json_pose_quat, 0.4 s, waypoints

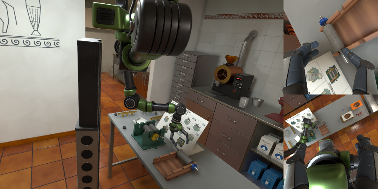R 181 -247 1694, 43 0 -90, -2 -100 -1, 126, tips 0 -75 146, 12 74 147, -12 74 147. L 492 -14 981, 36 -38 -85, -83 28 -48, 62, tips 0 40 145, 12 -39 147, -12 -39 147. Base. Camera -9 -936 1666, 19 92 -34, 98 -16 10
{"right": {"position": [0.181, -0.247, 1.694], "rotation": [0.003, -0.975, 0.012, -0.221], "gripper": 0.126, "thumb": [0.000, -0.075, 0.146], "index": [0.012, 0.074, 0.147], "middle": [-0.012, 0.074, 0.147]}, "left": {"position": [0.492, -0.014, 0.981], "rotation": [0.045, -0.534, 0.800, -0.271], "gripper": 0.062, "thumb": [0.000, 0.040, 0.145], "index": [0.012, -0.039, 0.147], "middle": [-0.012, -0.039, 0.147]}, "base": [0.000, 0.000, 0.000]}

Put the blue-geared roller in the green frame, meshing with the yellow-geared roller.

{"left": {"position": [0.495, -0.047, 0.971], "rotation": [0.101, -0.715, 0.670, -0.173], "middle": [-0.012, -0.039, 0.146]}}
